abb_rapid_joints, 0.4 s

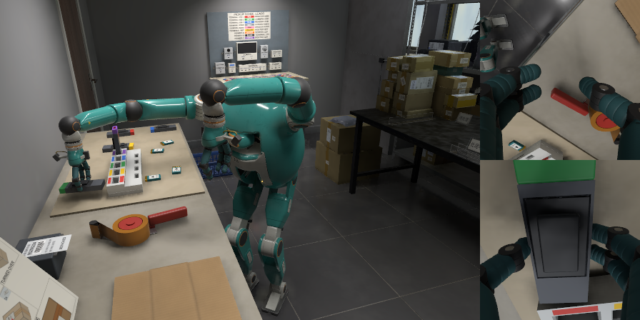R joints 102 70 -69 51 -87 92 -31, 630 -451 61, 2 1 -100, -81 -59 -2, 51, tips 0 -35 145, 12 34 147, -12 34 146. L joints 140 49 -104 55 -53 95 27, 613 161 224, -5 -8 -100, 100 -8 -5, 37, tips 0 28 145, 12 -27 147, -12 -26 146. Torso joints 397. Base. Camera 1379 676 637, -80 -45 -38, -48 88 -3
T_ROB_R: MoveAbsJ [101.5,69.5,-68.8,50.9,-87.1,91.7,-31.5], vmax, fine, tool0;
T_ROB_R: g_MoveTo 51.5;
T_ROB_R: Set_thumb [0.0,-34.6,145.0];
T_ROB_R: Set_index [11.5,34.0,146.6];
T_ROB_R: Set_middle [-11.5,34.0,146.4];
T_ROB_L: MoveAbsJ [139.8,49.5,-104.0,54.8,-53.1,95.2,27.1], vmax, fine, tool0;
T_ROB_L: g_MoveTo 37.3;
T_ROB_L: Set_thumb [0.0,28.0,145.3];
T_ROB_L: Set_index [11.5,-26.6,146.7];
T_ROB_L: Set_middle [-11.5,-26.4,146.5];
Set_torso [397.4];
Set_base [0.0,0.0,0.0];

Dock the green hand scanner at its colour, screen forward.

T_ROB_R: MoveAbsJ [100.6,82.0,-63.4,77.5,-77.2,89.1,-41.2], vmax, fine, tool0;
T_ROB_R: g_MoveTo 36.6;
T_ROB_R: Set_thumb [0.0,-1.9,134.1];
T_ROB_R: Set_index [11.5,7.1,139.7];
T_ROB_R: Set_middle [-11.5,7.2,139.4];
T_ROB_L: MoveAbsJ [133.3,55.2,-91.4,61.7,-47.6,94.3,-9.2], vmax, fine, tool0;
T_ROB_L: Set_thumb [0.0,28.1,145.2];
T_ROB_L: Set_index [11.5,-26.6,146.6];
T_ROB_L: Set_middle [-11.5,-26.8,146.5];
